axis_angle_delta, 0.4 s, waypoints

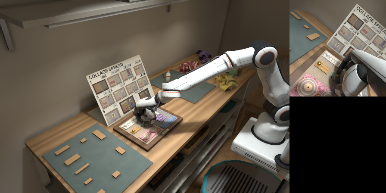R 593 440 28, 1 0 -100, 100 6 1, 0, tips 25 52 154, 26 80 157, 9 64 89, -14 61 79, -32 60 72. Base. Camera 9 1129 790, 54 -64 -54, -75 -66 3

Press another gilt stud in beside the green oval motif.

position: -0.1 -0.1 0.2; rotation: -0.36 0.47 0.81 0.3; thumb: 0.1 0.6 -0.2; index: 0.2 -0.6 -0.2; middle: 0.0 0.0 0.0; ring: -0.1 0.0 0.1; little: 0.1 0.0 0.0
